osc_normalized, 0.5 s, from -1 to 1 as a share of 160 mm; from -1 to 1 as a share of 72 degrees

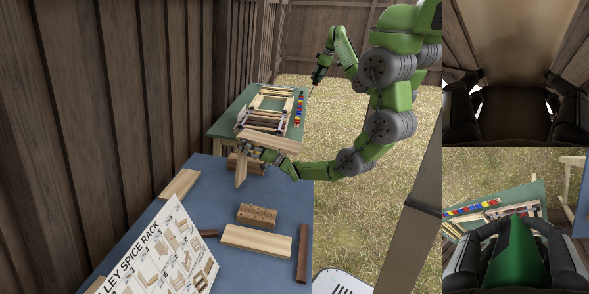R 568 -446 432, 32 -14 -94, -15 97 -19, 18, tips 18 -17 145, 18 17 145, -18 18 146, -18 -18 145. L 567 173 253, 89 24 38, -25 97 -3, 93, tips 18 54 147, 18 -55 147, -18 -55 147, -18 54 147. Base. Camera -143 1146 790, 60 -67 -43, -74 -67 3

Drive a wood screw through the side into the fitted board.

[0.000, 0.000, 0.000, 0.000, 0.000, 0.000, 0.95, 0.000, 0.000, 0.000, 0.000, 0.000, 0.000, 0.000, 0.000, 0.000, 0.000, 0.000, 0.000, 0.001, -0.005, -0.099, 0.016, 0.007, 0.000, -0.24, 0.000, 0.000, 0.000, 0.000, 0.000, 0.000, 0.000, 0.000, 0.000, 0.000, 0.000, 0.000, 0.000, 0.000, 0.000]
